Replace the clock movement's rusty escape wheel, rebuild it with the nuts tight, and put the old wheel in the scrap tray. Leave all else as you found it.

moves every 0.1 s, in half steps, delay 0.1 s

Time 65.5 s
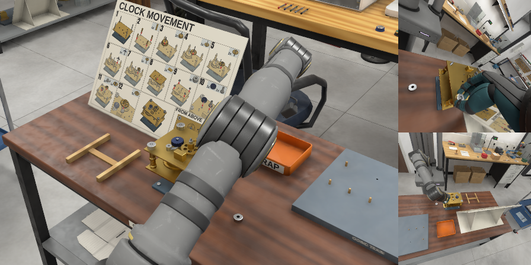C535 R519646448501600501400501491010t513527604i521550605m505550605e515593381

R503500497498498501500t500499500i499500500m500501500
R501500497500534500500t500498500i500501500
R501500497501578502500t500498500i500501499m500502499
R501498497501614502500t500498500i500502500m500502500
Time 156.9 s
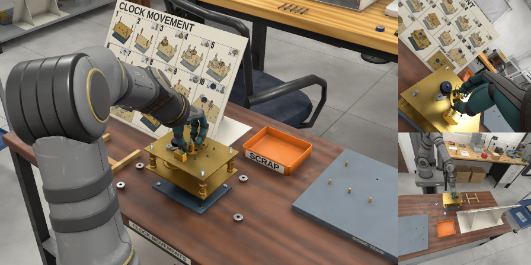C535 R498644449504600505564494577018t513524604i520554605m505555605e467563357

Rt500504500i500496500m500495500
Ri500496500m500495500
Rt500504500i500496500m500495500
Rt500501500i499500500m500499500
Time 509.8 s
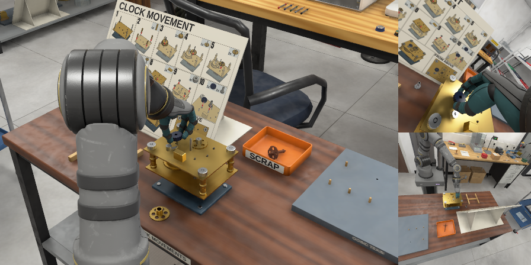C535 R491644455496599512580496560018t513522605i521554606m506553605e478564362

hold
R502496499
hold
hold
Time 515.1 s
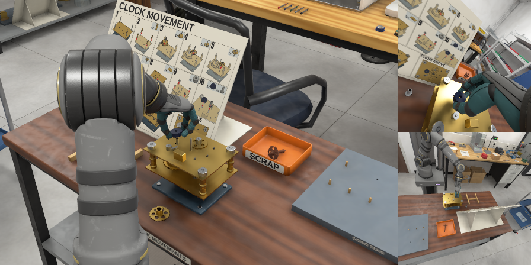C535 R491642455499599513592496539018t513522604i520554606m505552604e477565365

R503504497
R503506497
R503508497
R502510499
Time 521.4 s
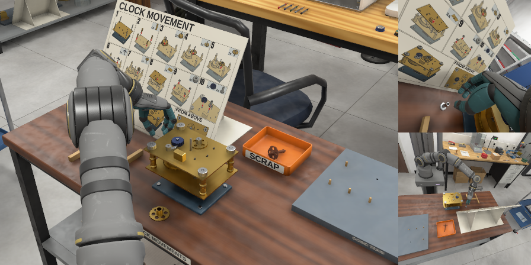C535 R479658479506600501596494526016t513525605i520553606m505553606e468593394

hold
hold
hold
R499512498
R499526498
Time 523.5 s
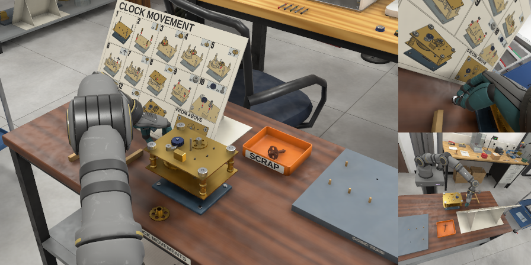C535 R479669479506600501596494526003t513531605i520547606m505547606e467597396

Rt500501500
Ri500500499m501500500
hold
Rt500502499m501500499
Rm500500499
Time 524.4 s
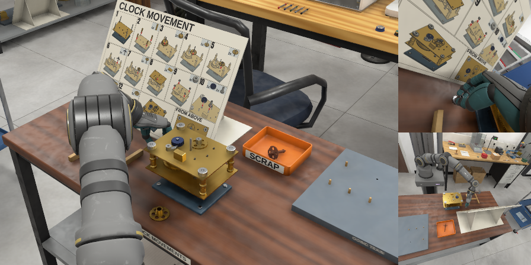C535 R479669479506600501596494526003t513532604i520548605m506547605e467597396

Ri500498499
Rm499499500
R502498499500498500500t501501500i499498499
Ri499499500
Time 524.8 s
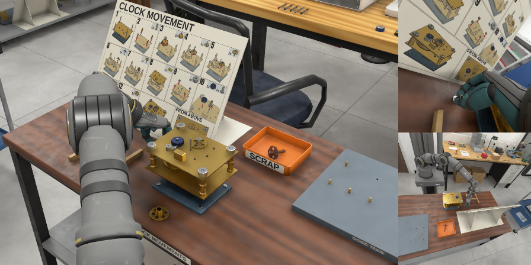C535 R479669479506600501596494526003t512532604i521547605m505547605e467597396

Rt501502500m500499500
hold
hold
hold
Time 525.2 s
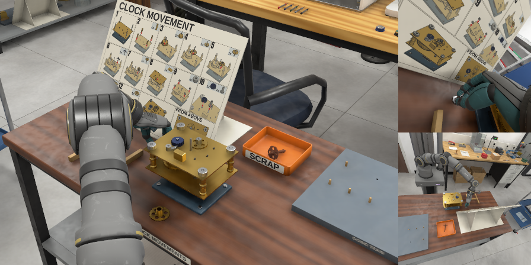C535 R479669479506600501596494527003t513532605i520547605m505547605e467597396

hold
Rt500502499
Rm501500500
Ri500498500
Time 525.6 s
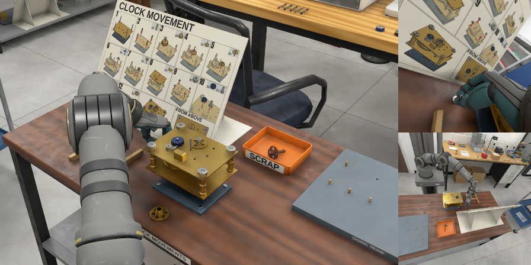C535 R479669479506600501596494527002t513532605i520547605m505547605e467597396

hold
hold
Rm500499499
Rt500504499i499496499m499497499
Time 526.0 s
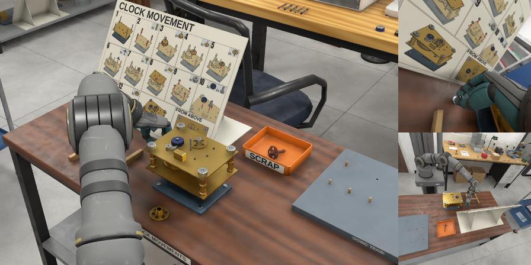C535 R479669479506600501596494527002t513532604i520547606m506547606e467597396

Rt501507497i499495498m499496498
Rt501507498
Rm500497499
hold
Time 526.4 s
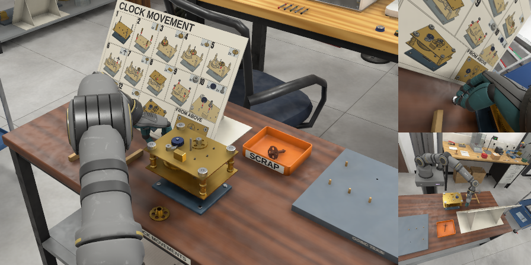C535 R479669479506600501596494527000t513533604i520545605m505546605e467597396

Ri499497499
hold
hold
R502480499
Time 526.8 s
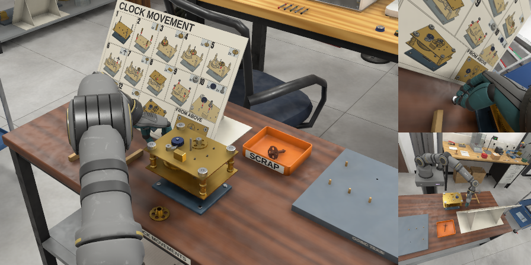C535 R479669479506600501596494527000t513533604i520546605m506546605e467597396

R501460497
R504438494
R508422487
R514396479
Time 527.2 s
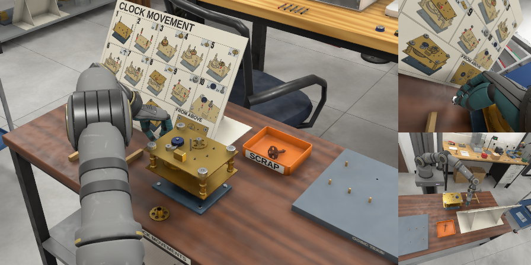C535 R479662478506600501596494527000t513533604i520546605m506546605e467595395

R520374471
R524360465
R530362455501502502500
R547398430e531422427
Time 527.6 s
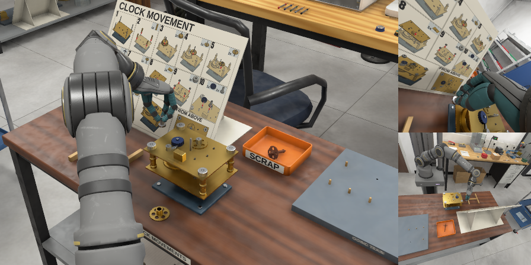C535 R482642474506600502596494527000t513533604i520546605m506546605e469584388

R564440404e536416409
R574480390
R568500392
R554514418
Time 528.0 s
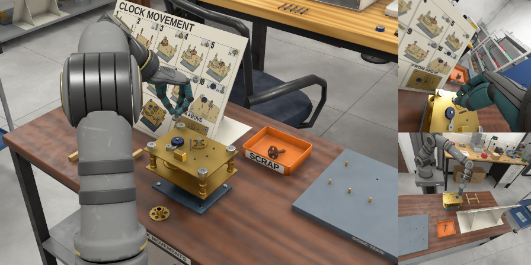C535 R492631459506600502596494526000t513533604i520546605m506545605e475570374

R537520444
R519518473
hold
hold
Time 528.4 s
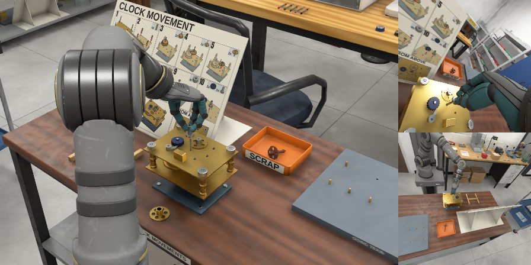C535 R498634449506600502596494526000t513533604i520546605m506545605e477565364

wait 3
R504500499
R504502499
R504504499
R504506499
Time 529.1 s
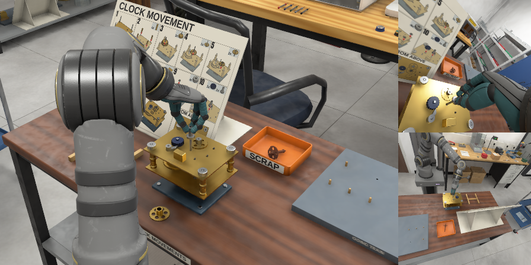C535 R498635449506600502596494526000t513533604i520546605m506545605e477565364

R504506499
R502506499
R502508499
R502510499
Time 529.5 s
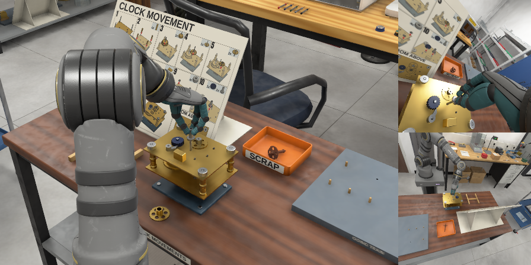C535 R498636449506600502596494526000t513533604i520546605m506545605e477565365

R502512499
R502512499t500506498i499496499m500499500
R502512499
R502512499
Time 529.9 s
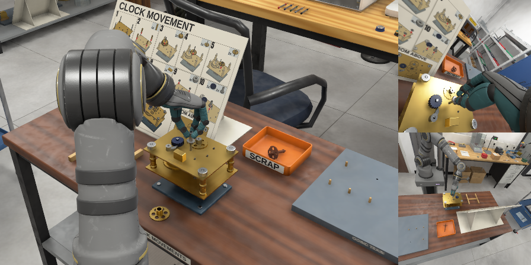C535 R498638449506600502596494526000t512533604i520546606m506546606e477565366

R502512499
R502514499i499496498m500497498
R502514499
R502514499
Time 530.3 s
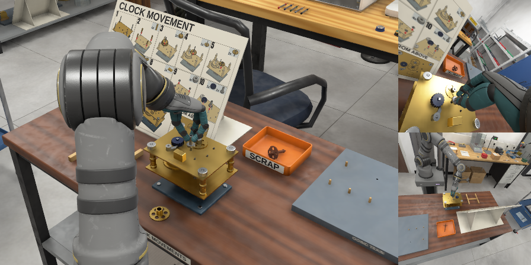C535 R498640449506600502596494526000t512533604i520545605m506546605e477566366

R502512499m500499500
R502512499t501504499i499497499
hold
hold
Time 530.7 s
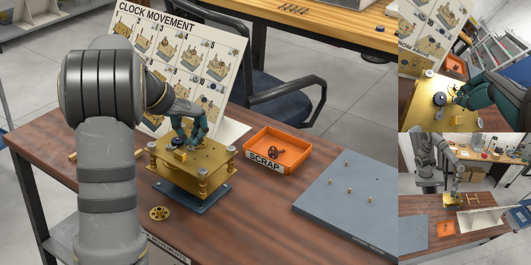C535 R498643449506600502596494526001t512533604i520546605m506546606e477566367

hold
hold
Rt500502499i500498499m500499499
Rt500501500i501500500m500500501
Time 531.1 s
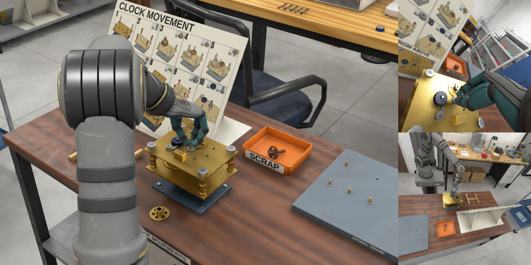C535 R498643449506600502596494526001t512532604i520546605m506546606e477566367

Rt500499500i500501500m500501500
R502496499t500498500i499502500m500502500
R502480499t500498500i500503500m500503500
R501458497t500501500i499500500m500500499
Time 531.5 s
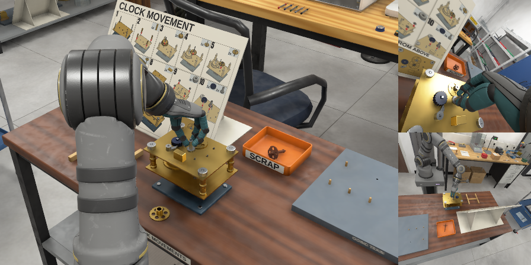C535 R498642449506600502596494526005t512530604i520548605m506548606e477566367

R497444490500502500500t500496500i500505500m500505500
R487442479500508500500t501492500i500508500m500508500
R458458446500518500500
R431482415500528500500
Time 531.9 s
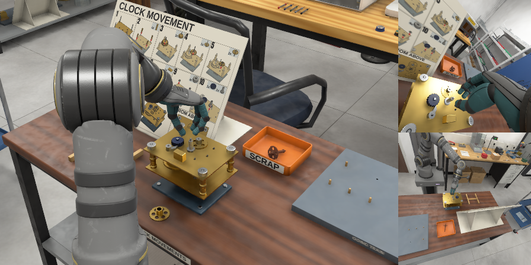C535 R497634447506600502597494523015t512526605i520553605m506554606e477564364

R420528402500536500500
R429574409498542501500
R453620439498542501500
R476646470498540501500
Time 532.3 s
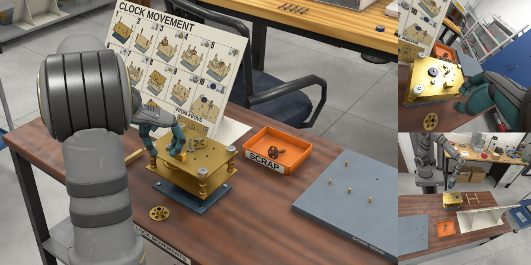C535 R484640432506600501600494503021t513523604i520556605m506556606e474562358

R494638489498532501500
R501610496498524501500
R501566497500514500500
R501530497
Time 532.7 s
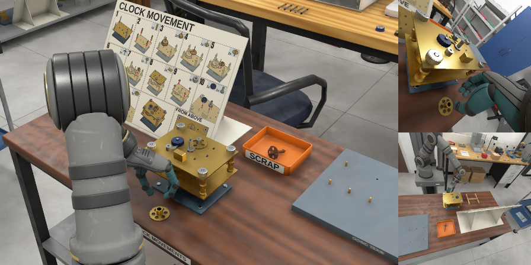C535 R482662430506600499599494485021t513523604i520556605m506557606e471568371

hold
hold
hold
R502514499
R501530497
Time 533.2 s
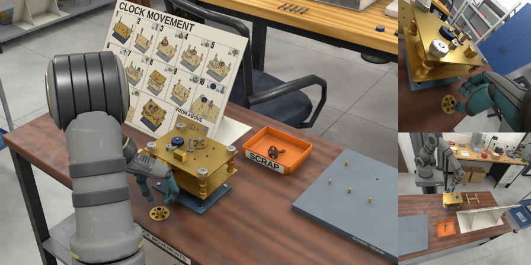C535 R482664430506600499598494483021t513523604i520556605m506557606e471570373

R501542497
R502540499
R502526499
R502512499
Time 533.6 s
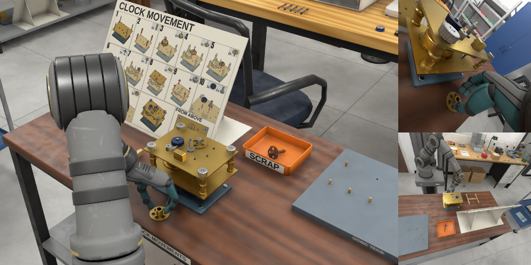C535 R482670429506600499598494483021t513523604i520556605m506557606e470572376

hold
hold
Rt500503500i500497500m500496499
Rt500505500i500495500m500494499
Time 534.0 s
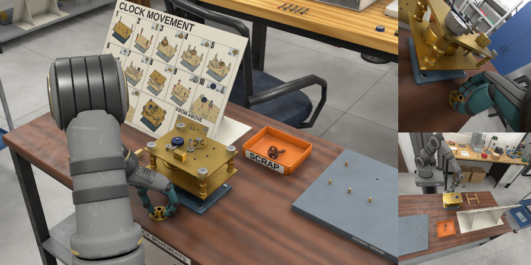C535 R482671429506600499598494483021t513523604i520556605m506556606e470573377

Rt500505500i500495500m500494500
Rt500505500i500494500m500495500
Rt500504500i500494500m500495500
Rt500505500i500494500m500494500
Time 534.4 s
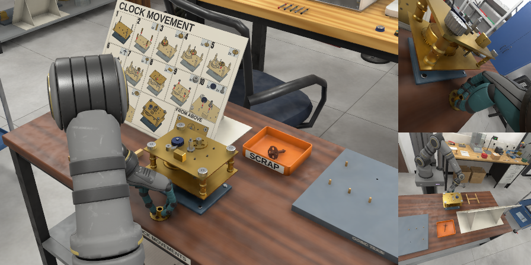C535 R482671429506600499598494483009t513528605i521550606m506550605e470573377

Rt500501500i499498500m499499500
Rt500505498i499497498m499498498
Rt501508497i499497498m499498498
hold
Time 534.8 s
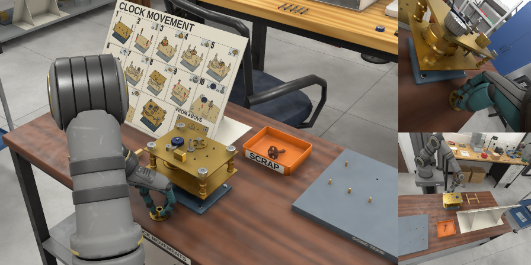C535 R482671429506600499598494483007t513528605i520548606m505548605e470572377

Rt501508498i499496499m500496499
Ri499495499
hold
R502490499t500507498
